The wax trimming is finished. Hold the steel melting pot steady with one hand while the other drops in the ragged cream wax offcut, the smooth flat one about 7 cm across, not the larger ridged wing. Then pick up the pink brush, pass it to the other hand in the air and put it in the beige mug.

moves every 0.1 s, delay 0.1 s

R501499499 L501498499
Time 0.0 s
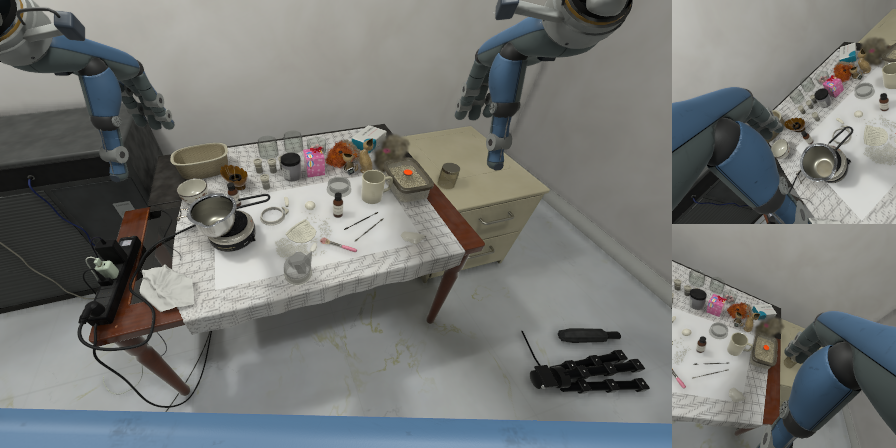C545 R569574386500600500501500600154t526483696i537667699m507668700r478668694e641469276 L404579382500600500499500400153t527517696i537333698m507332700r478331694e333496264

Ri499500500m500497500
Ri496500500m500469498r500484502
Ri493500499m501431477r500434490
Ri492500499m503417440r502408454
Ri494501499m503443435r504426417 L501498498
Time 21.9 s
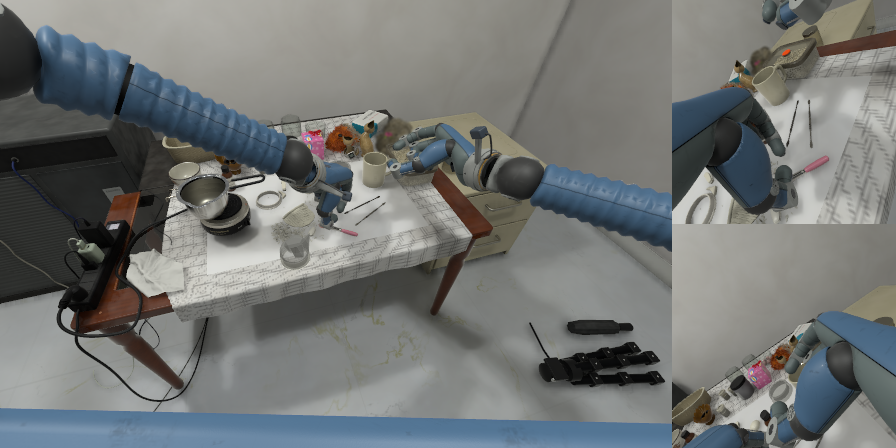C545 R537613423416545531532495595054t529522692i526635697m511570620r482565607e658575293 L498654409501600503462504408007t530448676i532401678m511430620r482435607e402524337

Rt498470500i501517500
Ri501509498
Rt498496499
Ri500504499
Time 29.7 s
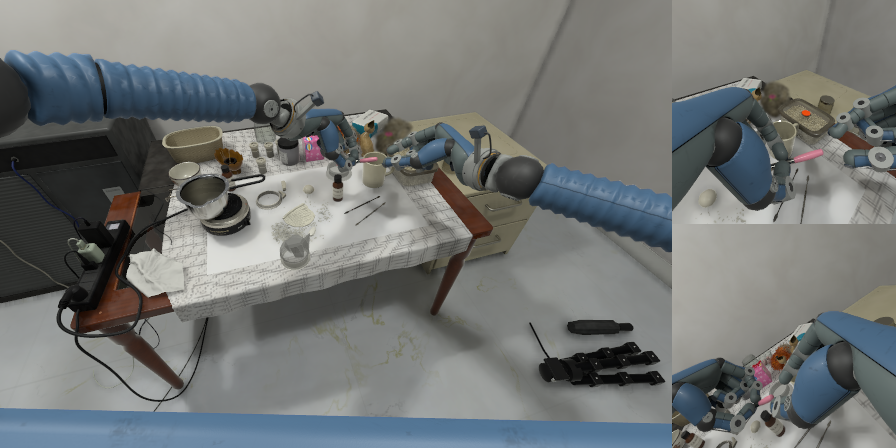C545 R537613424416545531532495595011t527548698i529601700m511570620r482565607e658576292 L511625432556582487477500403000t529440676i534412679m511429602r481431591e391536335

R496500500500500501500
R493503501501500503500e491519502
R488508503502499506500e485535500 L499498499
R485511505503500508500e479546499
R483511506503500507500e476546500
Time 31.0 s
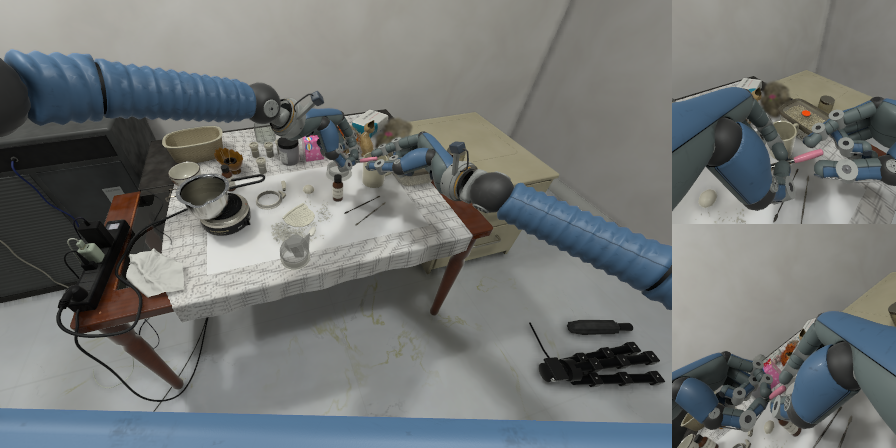C545 R527619427412536531532495595011t527549698i529601700m511570620r482565607e647597292 L511625433556582487477500403000t529440676i534412679m511429602r481431591e391536335

Rt500505500i501494500
Rt500505500i501494500
Rt500504500i501494500
Rt500504500i501494500
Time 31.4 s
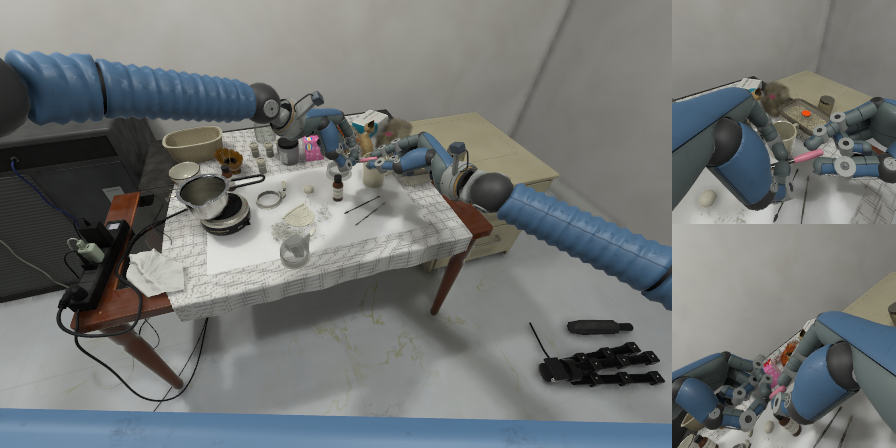C545 R527619427412536532532495595000t527555698i530593701m511570620r482565607e647597292 L511625433556582487477500403000t529440676i534412679m511429602r481431591e391536335

Rt500501500i500499500
Rt500503499i500496499m500500499r500500499
Rt500506498i501493497m500500495r500500496
Rt500508497i501490496m500499495r500500495
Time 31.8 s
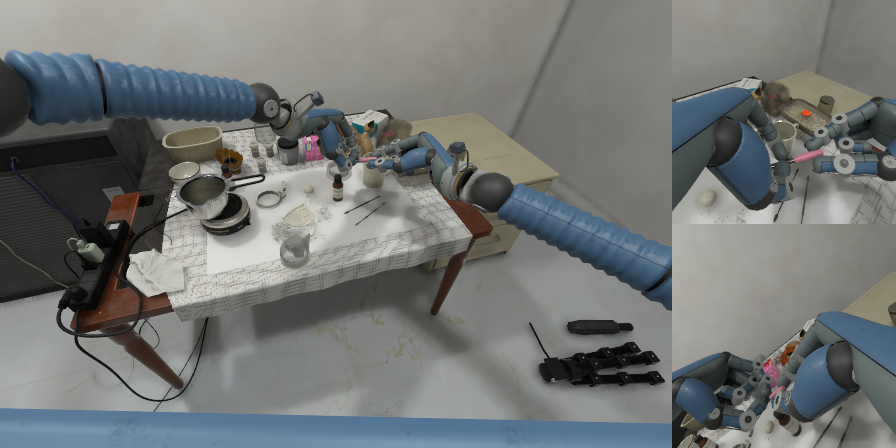C545 R527619427412536532532495595000t527556698i530591701m511570619r482565606e647597292 L511625433556582487477500403000t529440676i534412679m511429602r481431591e391536335

Ri501492497m500499495r500500495
Rt500509498i501491498m500500495r500500495
Rm500500495r500501495
Rt501508498m500500495r500501496
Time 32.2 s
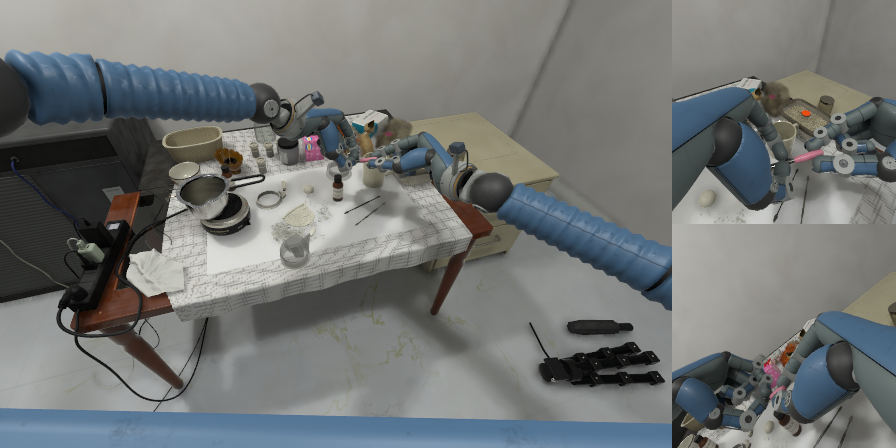C545 R527619427412536532532495595000t527557698i530590700m511570612r482565599e647597292 L511625432556582487477500403000t529440676i534412679m511429602r481431591e391536335

Rm500500495r500501496
Rm500500495r500501496
Rm500500495r500501496 Lt500496499i500504498m500499499r500500499
Lt500499499i500501499m500500499
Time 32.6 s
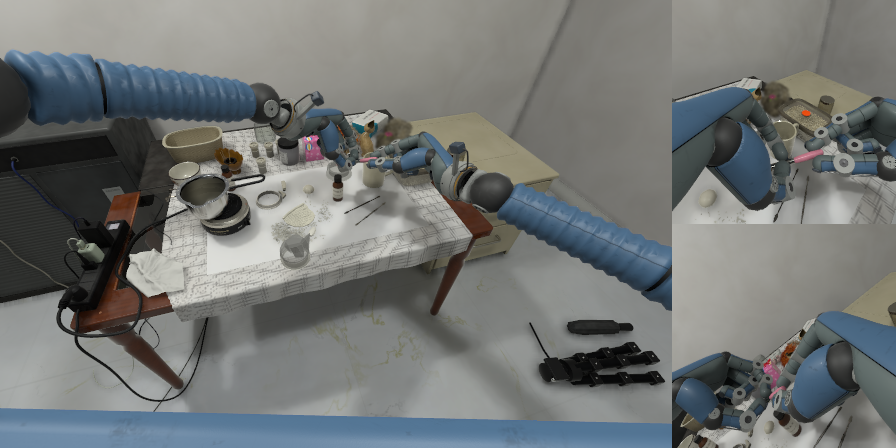C545 R527619427412536532532495595000t527557698i530590701m511570605r481567593e647597292 L511625433556582487477500403000t529440676i534412679m511429602r481431591e391536335

Rm500502497r500502498 Lt500501500i500499500m500501500r500500501
Lt500502500i500498500m500501501r500500501
Lt500504500i500496500
Lt501505500i500495500
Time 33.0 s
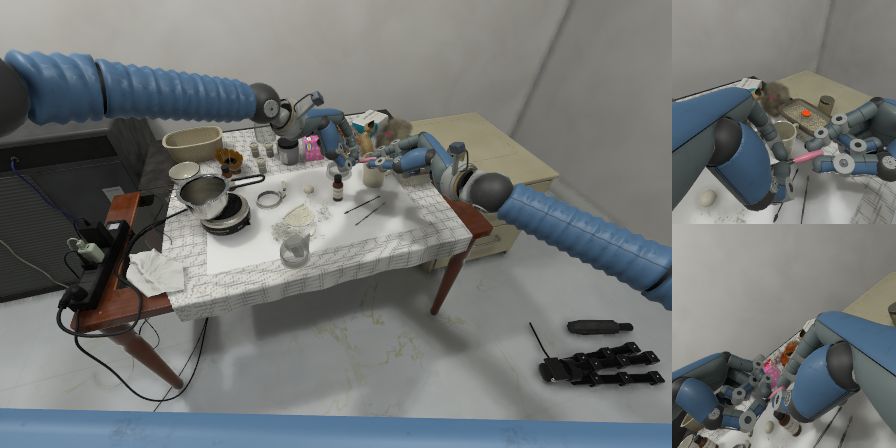C545 R527619427412536532532495595000t527557698i530589701m511572602r481569591e647597292 L511625433556582487477500403000t529441676i533410679m511429602r481431591e391536335

Lt500507500i499492500m500501508r500503506
Lt500504500m500500509r500504510
Lm500500510r500503510
Lm499500509r500501508
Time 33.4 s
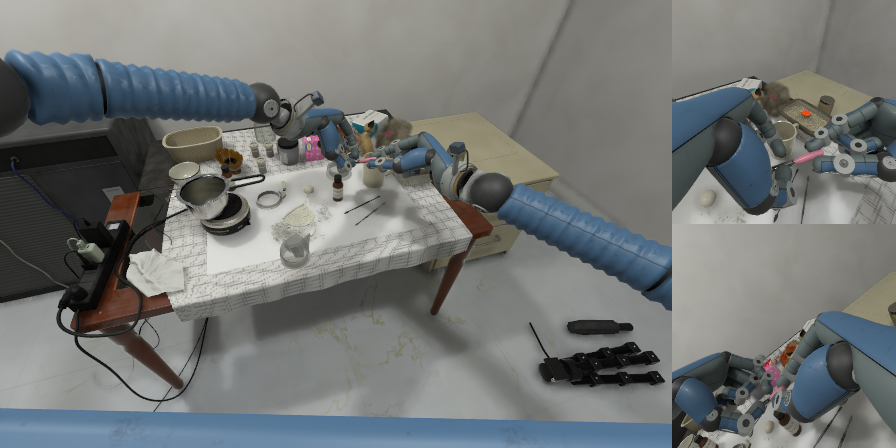C545 R527619427412536532532495595000t527557698i530590701m511572601r481569591e647597292 L511625433556582487477500403006t529448676i532402679m511430610r482435599e391536335

Lm499500507r500500505
Lr500500503
Lm500500502
Lr500500501
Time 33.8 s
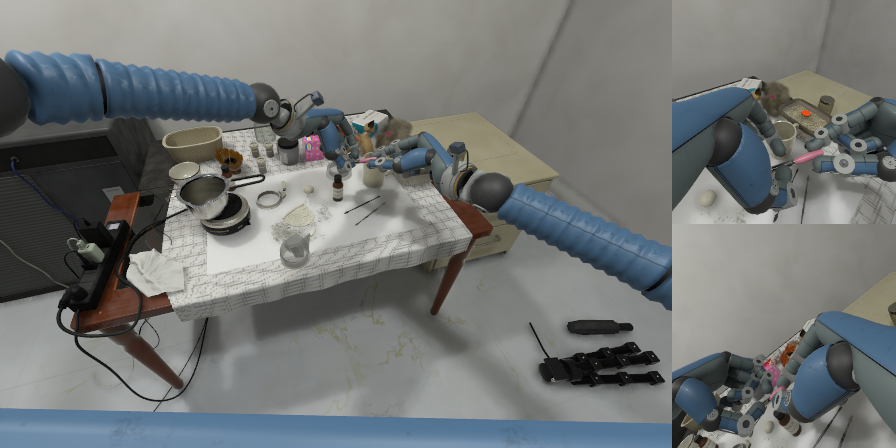C545 R527619427412536532532495595000t527557698i530590701m511572601r481569591e647597292 L511625433556582487477500403006t529448676i532401679m510430619r482435606e391536335

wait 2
L496493499
L491486500
L481476500
L472471499
R500496502499500498500 L462473494e470501488
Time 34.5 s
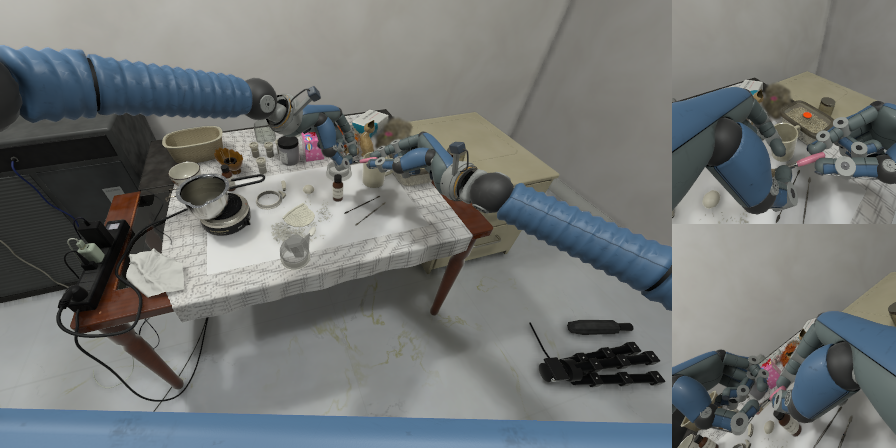C545 R527619427412536532532495595000t527557698i530590701m511572601r481569591e647597292 L507620433556582487477500403006t529448676i532401679m510430619r482435606e387533333

R502494506498500495500e499485513 L460479489
R505491513497500490500 L464487488
R507489519495500486500 L474492490
R509486524494500483500 L486496493
